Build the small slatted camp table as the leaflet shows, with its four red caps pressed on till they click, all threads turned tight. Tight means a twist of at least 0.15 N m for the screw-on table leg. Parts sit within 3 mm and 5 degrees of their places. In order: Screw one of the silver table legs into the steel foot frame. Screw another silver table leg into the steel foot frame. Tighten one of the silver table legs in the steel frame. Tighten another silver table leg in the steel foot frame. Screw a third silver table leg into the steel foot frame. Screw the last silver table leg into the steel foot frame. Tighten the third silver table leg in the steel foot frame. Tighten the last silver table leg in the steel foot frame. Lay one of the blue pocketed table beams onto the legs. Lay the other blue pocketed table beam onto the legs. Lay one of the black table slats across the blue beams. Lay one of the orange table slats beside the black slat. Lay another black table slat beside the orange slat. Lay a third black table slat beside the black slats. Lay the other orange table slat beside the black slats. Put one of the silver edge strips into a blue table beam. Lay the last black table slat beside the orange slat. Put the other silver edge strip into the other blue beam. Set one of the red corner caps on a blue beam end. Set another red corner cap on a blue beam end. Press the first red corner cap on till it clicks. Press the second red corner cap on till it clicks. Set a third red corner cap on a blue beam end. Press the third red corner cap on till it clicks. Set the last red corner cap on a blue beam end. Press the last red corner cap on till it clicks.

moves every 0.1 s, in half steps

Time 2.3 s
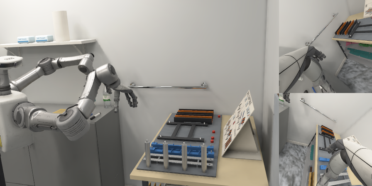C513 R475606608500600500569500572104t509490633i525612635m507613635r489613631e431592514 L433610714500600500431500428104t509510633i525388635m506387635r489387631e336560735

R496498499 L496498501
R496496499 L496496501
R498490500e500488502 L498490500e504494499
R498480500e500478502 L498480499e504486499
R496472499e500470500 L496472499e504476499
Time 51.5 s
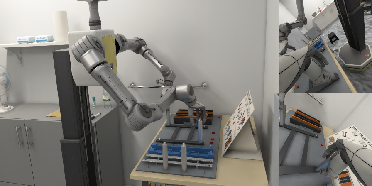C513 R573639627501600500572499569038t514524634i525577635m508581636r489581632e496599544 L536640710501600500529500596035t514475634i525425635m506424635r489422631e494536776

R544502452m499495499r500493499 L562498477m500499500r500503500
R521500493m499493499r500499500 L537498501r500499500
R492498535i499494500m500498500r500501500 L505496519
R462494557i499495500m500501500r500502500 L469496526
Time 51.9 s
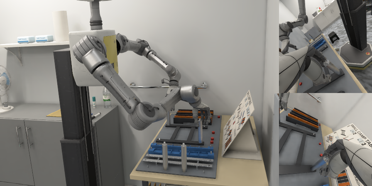C513 R577640626500600500573500569035t514524634i525577635m506576635r489576631e499598545 L545640709500600500529500596038t514475634i524418636m506423635r489423631e497540774

R448496548500500500500i500499500m500501500 L446498525
R459498516 L435500522i501508499e480466511
R482500484 L442500514i500506499m501506499e483474508
R509500463e506488472 L479500489i500501500m501508499e500502500
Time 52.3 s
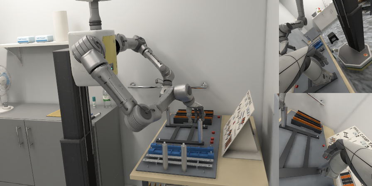C513 R571640629500600500572499569036t514524634i525576635m506577635r489583632e495601546 L534640712501600500529500596035t514475634i525425635m506423635r489418632e493533777

R530500454 L523500466m500502500r501507499e522532488
R543500448r500492499 L555498464r500506500e533540484
R542502455m499494499r500494499 L561498479i500499500m500499500r500502500e535536481
R521500493m499493498r500499500 L537498501r500499500
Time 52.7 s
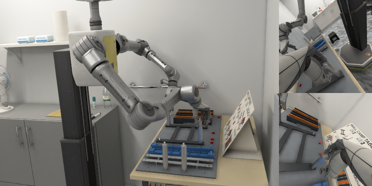C513 R579640622500600500572500569038t514524634i526581636m507577635r489575631e499597542 L545640707500600500529500596036t514475634i525423635m507424635r489424631e498540774

R492498535m500498499r500501500 L505498519
R462496557i499496499m500501500 L469496526i500501500
R448496548i500499500m500501501 L447498527
R459498516 L435500522i500508499
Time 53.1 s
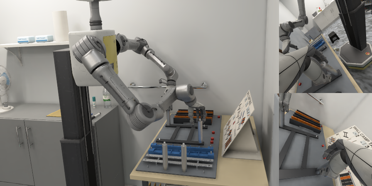C513 R572640631500600500573500569035t514524634i525576635m506577635r489577631e497599547 L540640711501600500528500596041t514475634i525421636m505416637r489422631e495537775

R480498484 L435502514i500509499
R507500463r500499500 L477498489i500502500m501509498
R528500454 L521498468i500499500m500503499r501507499
R543500448r499492499 L554498466r500506499
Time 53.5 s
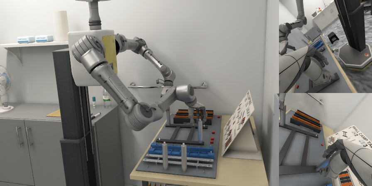C513 R574640626500600500572500569039t514524634i525576635m508583637r489579631e497599543 L538640709501600500529500596035t514475634i525424635m507424635r489423631e494536776

R544502452m499495498r500493499 L561500479m500499500r500502500
R523500492i499499500m499492498r500499500 L539498501
R494498534i498494499m500498499 L504496517r500499500
R462496557i499496499r500502500 L469496526i500501500r500499500
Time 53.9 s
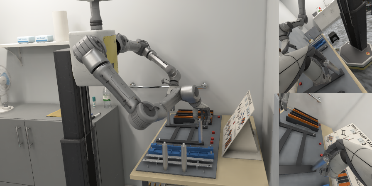C513 R578640626500600501573500569035t514524634i525576635m506576635r489576631e499597544 L545640709501600500529500596038t514475634i524418636m507423635r489424631e497540774

R448496548m500501500r500501500 L446498525i500504500
R459496516i500501500 L435500522i500508500
R480498484 L436500516i500508499
R507500463 L477500491i500501500m500508499e502498500
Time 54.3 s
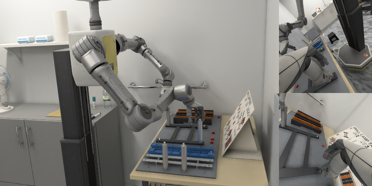C513 R571640629500600501572499569036t514524634i524577635m506576635r489583632e496600546 L534640712501600500528500596035t514475634i525425635m507422635r488417632e492534777

R530500454 L521500466m500503500r501507499e526528488
R543502448r499492499 L555498462i500498500m500501500r500506499e540540480
R547502449r500492499 L562498477m500499500r500502500
R523500492i500499500m499493499r500498500 L539498499
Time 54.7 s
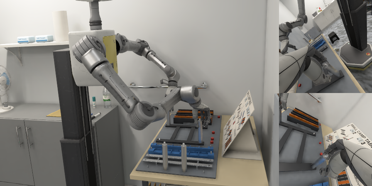C513 R579640622500600500572500569038t514524634i525581636m506577635r489576631e498597542 L545640707500600500529500596036t514475634i525423635m507424635r489424631e498540774

R494496534i499494499m500498500r500501500 L504496517r500499500
R463494558i500496500 L467496526r500499500
R450496549i500499500 L446498525
R461498516 L435500520i500507499
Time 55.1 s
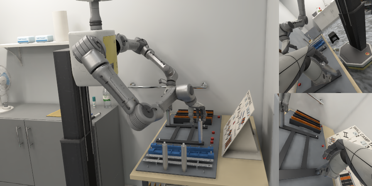C513 R572640631500600500573500569035t514524634i525576635m506576635r489577631e497600547 L539640711501600500528500596040t514475634i525422636m506417636r489423631e495537775

R482500484 L439500513m501505499
R507500463 L490500486i500501500m501507499
R530500454 L540498461m500502500r501506499
R543500450r500493499 L544498462r500505499
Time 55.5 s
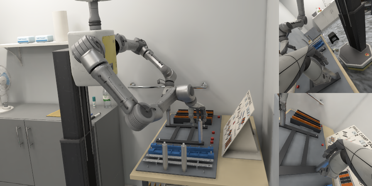C513 R575640626500600500572500569038t514524634i525576635m508582637r489579631e497599544 L540640708501600500529500596035t514475634i525424635m507424635r489423631e495538776

R546502452r500494499 Lr500501500
R522498490r500499500 L499498494500500500500
R499496529 Lm500499500
R488496536i499497500 Lr500499500
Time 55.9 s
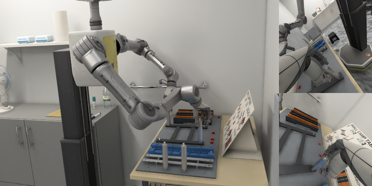C513 R579640626500600501573500569036t514524634i525577635m506576635r489576631e499597544 L541640706500600500529500596035t514475634i525424635m507423635r489423631e496539775

Ri500499500r500501500
R498498500
Ri500501500
R499498496i500501500
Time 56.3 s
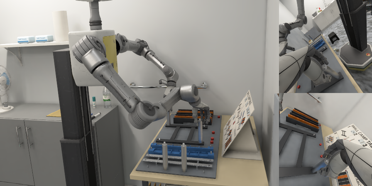C513 R578640627500600500573500569035t514524634i525576635m506576635r489577631e500597546 L541640706500600500529500596036t514475634i525424635m507423635r489423631e496539775

hold
hold
hold
hold
hold
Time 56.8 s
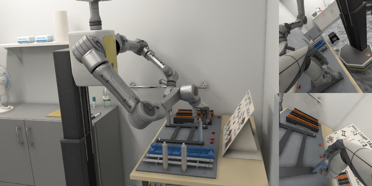C513 R578640627500600500573500569036t514524634i525577635m506576635r489577631e500597546 L541640706500600500529500596036t514475634i525424635m507423635r489423631e496539775

R497500497t500503500i500496500m500496500r500497500 L500498500t501496500i500503500m500504500r500503500
Rt501507500i500493500m500493500r500493500 L500500500t501493500i500507500m500507500r500507500
R497500497t502509500i500490500m500490500r500490500 L500500500t502490500i500510500m500510500r500510500
Rt502510500i500495500m500495500r500490500 Lt501496500i500505500m500504500r500506500
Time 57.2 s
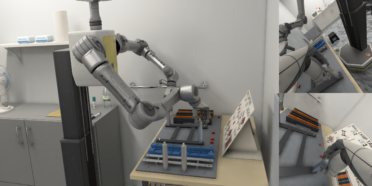C513 R578640626500600500573500569021t515531634i525569636m506568636r489569631e499598546 L541640707500600500529500596021t516467634i525431636m507431636r489431631e496540775

Rt500503500i500494500m500495500r500495500 Lt501488497i499506498m500503499r500505500
Rt500507498i499495499m500497499r500495500 Lt503474490i498514495m500506497
Rt502526490i498484494m500491496 Lt505461480i497523490m499511494
R498498499500504500500t505542478i497476488m499487493 Lt505461480i497524490m499512495
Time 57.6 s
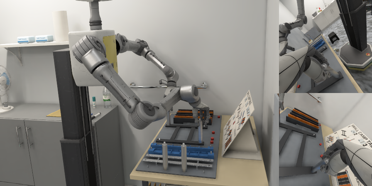C513 R578641626500600500573500569017t516534634i525566635m507567635r489563631e499598546 L541641707500600500529500596016t516463633i525431635m506432634r489434631e496540775

R498498499500528500500t506543477i497476488m499486493 Lt505460479i497527489m500514495r500502500
R498496499500554500500t504535484i497480492m500489495 Lt505458477i496528488m500514495
R498496500500578500500t504537482i496478491m500488495e473534560 Lt505457476m500514494r500502500
R498496500500594498500t505541478i495476489m500486494e483526572 Lt505458476i489518491m500515493
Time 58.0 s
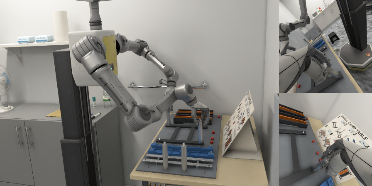C513 R578641626499600500594501533015t516535633i528565635m507567635r489563631e494603553 L542641707501600500529500596011t517462633i533439633m506432635r489436631e496540775

R499496502500600498500t505542476i494475488m499485493 Lt505461480i489515493m500514494
R499496502500594498500t505541478i495476489m499486494e488516602 L497496495500506500500t504464482i489515493
R498496499498562499500t505542477i499474488m499485493 L499498494500528500500t504467483m501514494
R499496494498526499500t505541477m500483492 L500498492502554500500t504468485
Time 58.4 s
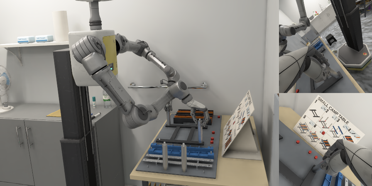C513 R578641628500600500598500481014t517537632i523565635m505570636r489563631e491607569 L541641707500600499541501591014t517462633i526434635m505431635r489436631e497541774

Rt504539478m501480491 L500498492502578500500t504468485
R500496490500502500500t504539478 L500498492502592500500t504465483i496522491e561536463
Rt504539478i496477489 L500498492502598500500t504464482
Rt504539479i496478490 L500498492502594500500t504463481m500516493
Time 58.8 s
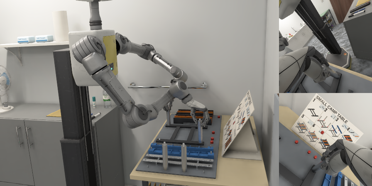C513 R578641628500600500598500480009t517537632i528556632m507570636r489563631e491607570 L541640707501600500587500549015t516463633i524434635m506431635r489436631e508547768

Rt504539479i495484493 L500498492500562500500t504462480
Rt503537480i495492496 Lt504462480i497522490
Rt503536482i499490496m498475489r500497500 Lt504462479i498520491m501518492
Rt503535483i499493498 L494496493502502500500t504461479
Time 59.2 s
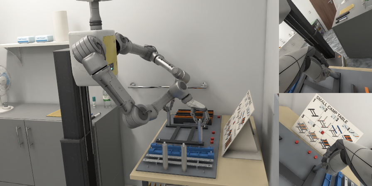C513 R578641628500600500598500480005t517541632i523553631m506571636r489562631e491607570 L542641707500600499595500532014t517462633i523436634m505430635r489436631e512550764

Rt502533484i499494498r500497500 L496496493t504460478i499521491
Rt501529487i498490496m503479492r500497500 Lt504460478i497519491
Rt500520492i499494497m504484494r500498500 Lt502469486i497513494m501515494
R497500486t500508497i500498499m501495498r500500499 L494498493t500490497i498502499m500506498
